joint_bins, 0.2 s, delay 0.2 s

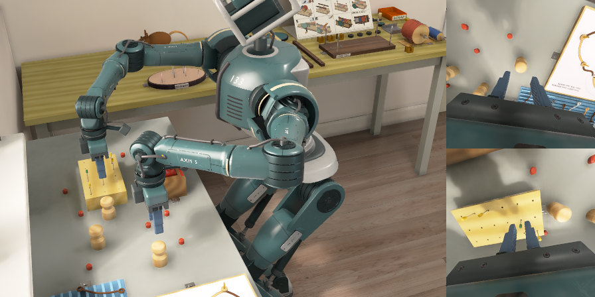R joints 97 9 -99 72 -81 85 -118, 514 -5 91, -1 0 -100, 0 100 0, 18. L joints 118 65 -115 108 101 -87 41, 427 322 132, 0 -1 -100, -2 100 -1, 44. Torso joints 254. Base. Camera 588 1346 970, -26 -81 -53, -95 33 -2

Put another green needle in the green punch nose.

128 128 128 128 128 128 128 1 128 128 128 128 128 128 128 101 128 128 128 128
